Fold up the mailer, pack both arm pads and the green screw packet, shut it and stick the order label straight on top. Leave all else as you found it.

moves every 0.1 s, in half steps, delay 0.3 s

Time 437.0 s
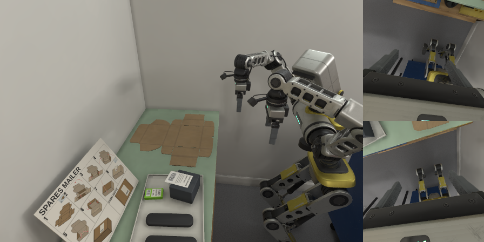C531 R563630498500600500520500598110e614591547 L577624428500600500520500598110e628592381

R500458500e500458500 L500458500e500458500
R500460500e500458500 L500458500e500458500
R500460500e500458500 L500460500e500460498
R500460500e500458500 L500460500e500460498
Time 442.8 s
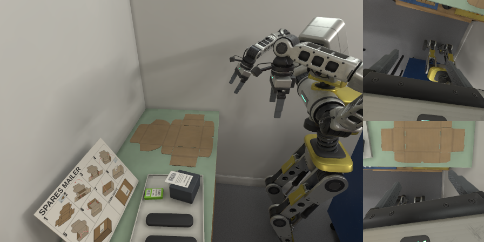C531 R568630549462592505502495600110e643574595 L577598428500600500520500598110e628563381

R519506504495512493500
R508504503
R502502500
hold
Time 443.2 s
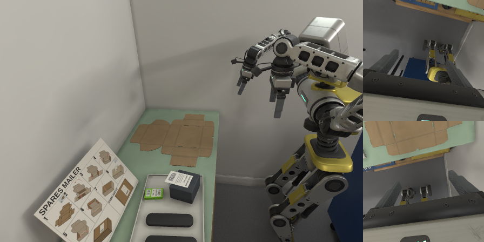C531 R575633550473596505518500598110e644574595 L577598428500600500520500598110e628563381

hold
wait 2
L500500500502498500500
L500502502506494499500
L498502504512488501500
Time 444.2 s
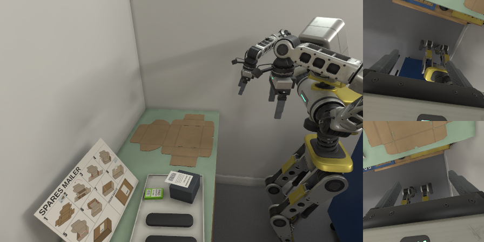C531 R576634550474596505520500598110e644574596 L577599429500600509512492599110e629565379

L494496519543462493500e519530472
L490492521549458490500e521536469
L489484523555454486500e518538468
L485478526560450479500e516544466
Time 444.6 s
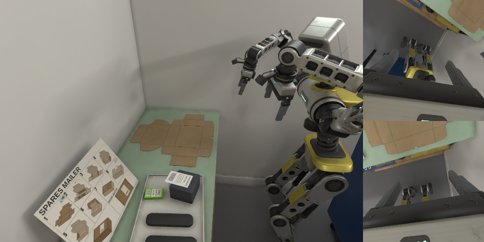C531 R576634550474596505520500598110e644574596 L576599431498595530491470595110e632568375

L481470526565450470500e514550464
L477462523570450464500e510556467
L472452517575452455500e508560467
L467446512580454446500e502566468
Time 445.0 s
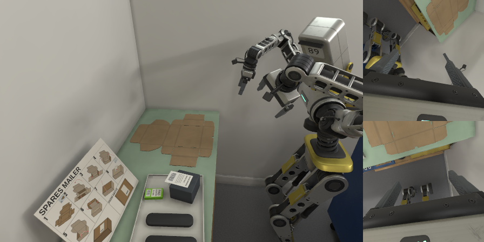C531 R576633550474596505520500598110e644574596 L573595437492575565455439565110e637576368

L462444506583460438500e495568470
L456444499584466428500e487568475
L447446494587474417500e480568480
L441456491588482411500e470568485
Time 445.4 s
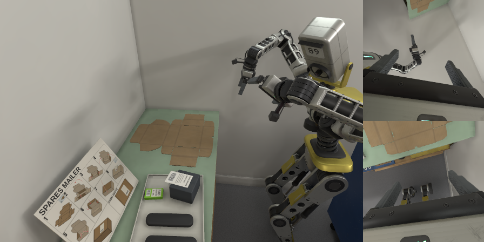C531 R576633550474596505520500598110e644574596 L567584440483532593419442505110e638589361

L432468490586490405500e463564490
L427484496583500398500e455558495
L422502507580506392500e450552500
L422520519576512388500e444544505
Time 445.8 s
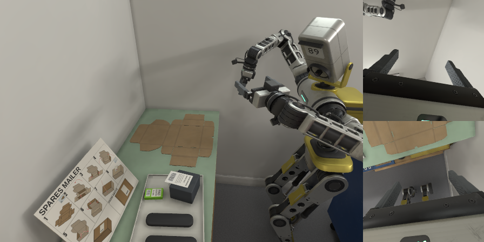C531 R576633550474596505520500598110e644574596 L553573438468479593406521473110e632607356

L423536533571516387500e443536511
Re500498500 L429554547563516388500e441526515
L438570556553514387500e442516519
Re500500498 L447582565547512384500e444502521
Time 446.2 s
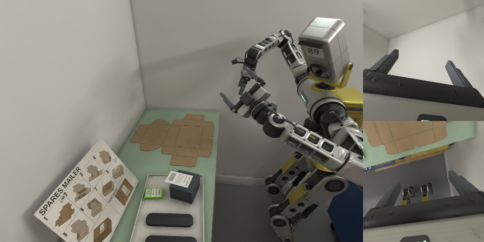C531 R576633550474596505520500598110e644574596 L536577442450464579456589513110e620617357

L457594563541506384500e448494524
Re500498500 L471610564533502383500e452482522
L488608554520494397500e462476521
L502602536511488408500e468474520
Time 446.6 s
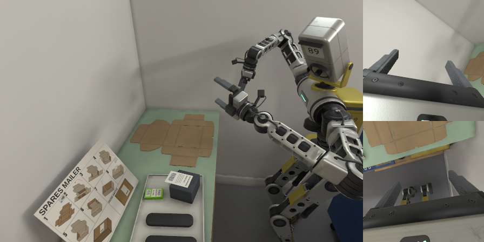C531 R576634551474597505520500598110e644574596 L526589452436479574520588543110e611619360

L515602526506484413500e474470517
L524600515500480417500e478464517
L530594502495476424500e480464518
L537588490490472431500e486460516
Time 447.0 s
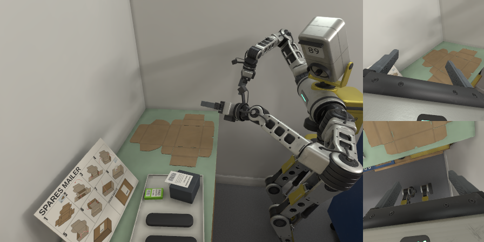C531 R576633550474596505520500598110e644574596 L524613463431521570570543557110e602614365

L542580479487470437500e490458515
L545570471483468444500e492460515
L546560462482466450500e496462515
L545550456481466456500e499464512
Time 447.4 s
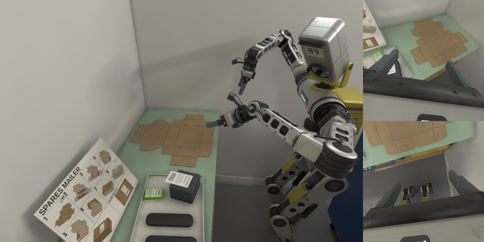C531 R576634550474596505520500598110e644574596 L532633462441559556571505570110e598607368

L545540454481466460500e501466510
L541532455480468466500e501468510
L537524457481472472500e503468510
L534518460483474478500e505474507
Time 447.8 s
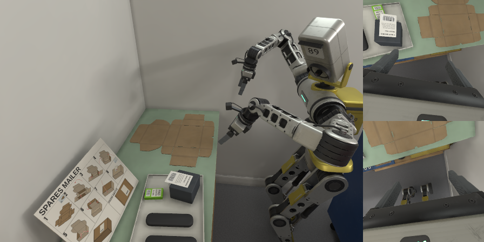C531 R576633550474596505520500598110e644574596 L543646453458585531547492588110e598597371

L530512464486478482500e505480505
L525510471488482485500e504484504
L518506478491486489500e502486504
L512502484493490493500e502490504
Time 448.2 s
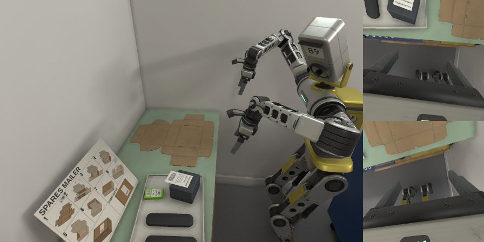C531 R576633550474596505520500598110e644574596 L550650444470595512528497596110e599591373

L505502491
hold
L500500500
hold
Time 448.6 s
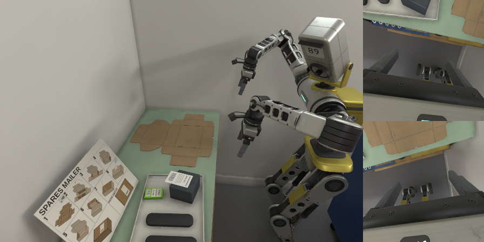C531 R576634550474597505520500598110e644574596 L553651441474597505520500598110e599590373

hold
B500500502
B500500512
B500500529
L500500498 B500500546
B500500558
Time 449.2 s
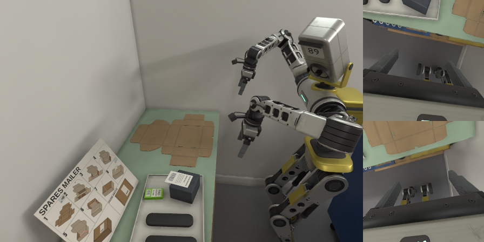C531 R576633550474596505520500598110e644574595 L553651440474597505520500598110e599590373

R498500498 L502500498 B500500564
B500500563
R500500498 B500500555
B500500542
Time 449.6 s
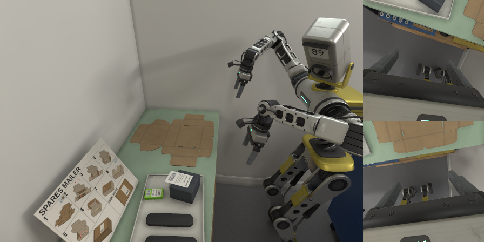C531 R568634539474596502508500600110e630574592 L559651427474597502508500600110e613590366

R500500502 B500500526
L498500502 B502500509
R500500504 B511500500
B525500498
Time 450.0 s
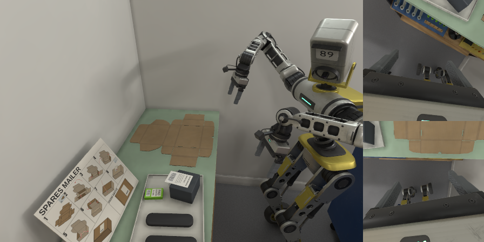C531 R559633521474597497490500600110e610574584 L570651410474597498491500600110e635590359

B539500500
B550500500
B557500500
B561500500
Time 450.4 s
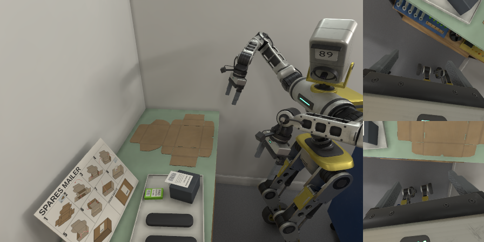C531 R555633521473596497490500599110e606574584 L566650409474596498490500600110e630590359

B560500500
B555500500
B546500500
B535500500
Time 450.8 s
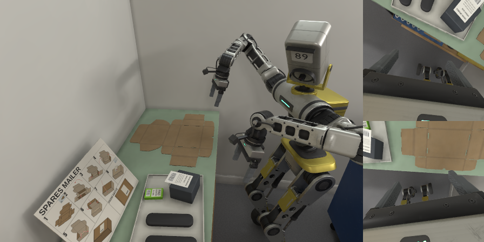C531 R528633518474596497490500599110e576574581 L539651406474597498490500600110e600590356

B521500500
B507500498
R504498500500500500500 B500500489
B498500474
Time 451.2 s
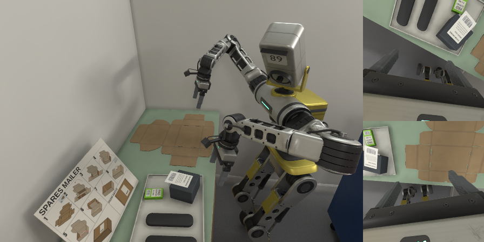C531 R510634516474597497490500599110e561574580 L521651404474597498490500600110e586590354

R500500502 L498500502 B499500458
B500500445
R502500504 B501500436
L498500502 B501500431
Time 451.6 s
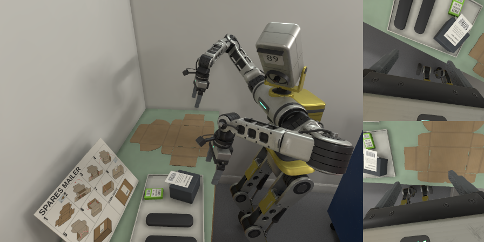C531 R510633520474597498493500600110e563574581 L518651407474597499494500600110e580590355

L498500502 B501500431
B500500436
B500500445
B500500457
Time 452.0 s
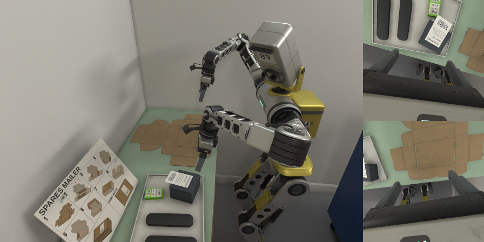C531 R520633538474597503512500599110e584575589 L506651426474597503512500599110e558589363

R498500498 L500500498 B500500472
B500500488
L502500496
hold
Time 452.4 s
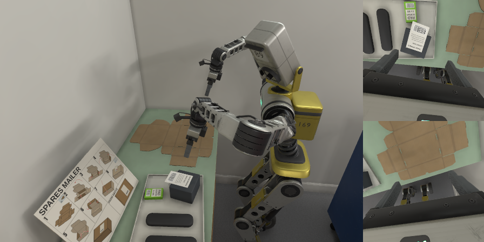C531 R533634554475597507529500596110e605575592 L499651446475597508530500596110e538589376

hold
R500500500
hold
hold
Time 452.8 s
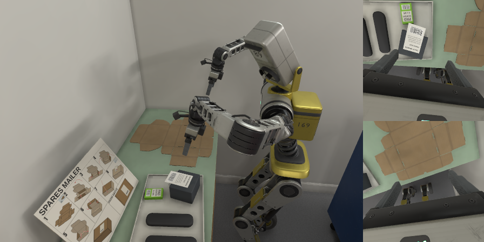C531 R533633554475597508530500595110e605574592 L499651447475597508531500595110e538590375

R493532527496496496460e493542527 L507520543501498494460e464504532
R486566556493494491460e490580550 L514540589503496490460e432502570
R484584572491494489460e491588547 L517550611502494486460
R486580570491492489475e498574534 L519546609504494485471
R488576566491492489500 L520546604505494487500
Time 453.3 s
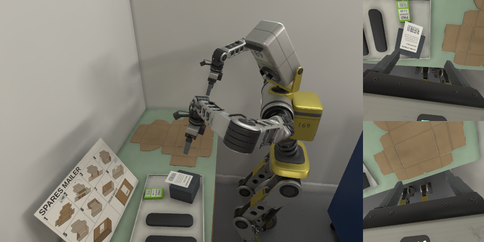C531 R532638557477597506529501596083e605578594 L500654453478597509530498595089e535590378

R486576566491494489500 L519546607505494487500
R484578568491494491500e494550515 L517546609504494485500
R486578566491492491500 L517546607505496487500
R486576566491492491500 L519546607505496487500
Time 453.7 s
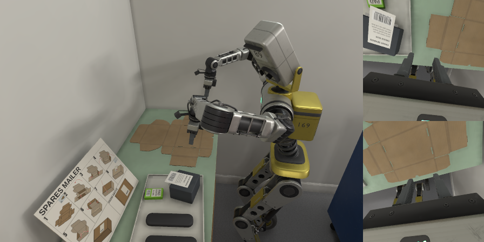C531 R529655573486599497524506597045e603594602 L504664476487599510525494597045e521589399

R485578562491494491500 L518548605505494487500e482536601
R484586552493494493500 L511560593505494489500e487546592
R485592540495496495500 L505576578503496492500e491554578
R484596522 L495594547503498494500e493562557
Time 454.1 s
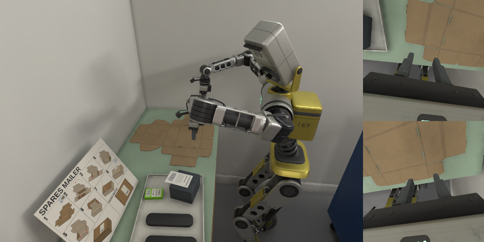C531 R526672587493599489519512597045e600603604 L508674499497599512521489597045e513594422

R485594508 L486600518
R492560501502500500500 L488568501
hold
R500498500
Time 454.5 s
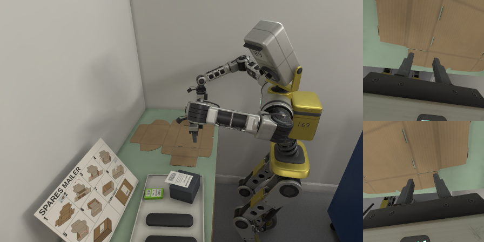C531 R523692594498599486517514597045e592610603 L509691513503599513517486598045e510605439

L498500498
R500506500 L498508498
R502540498 L500540498
R502572496 L502572498
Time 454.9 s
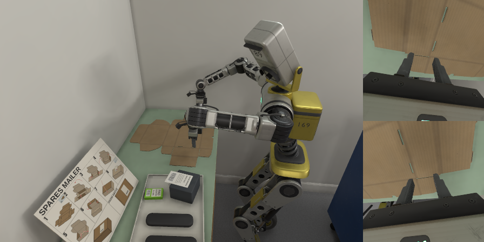C531 R522697594498599487517514598045e589614602 L508697513503599514517486597045e510611441

R502570498 L502568500
R502546500 L502546500e501522512
R502528500 L502528500
R500520500 L500518500
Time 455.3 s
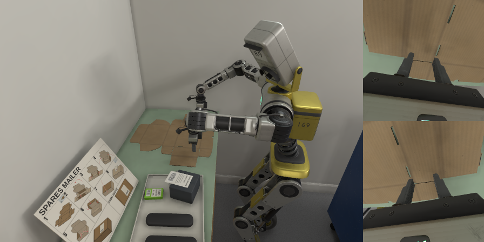C531 R522707594498599487517514598045e587617602 L508707513503599514517486598045e510616442

L498510498
hold
hold
R500510500 L498510500
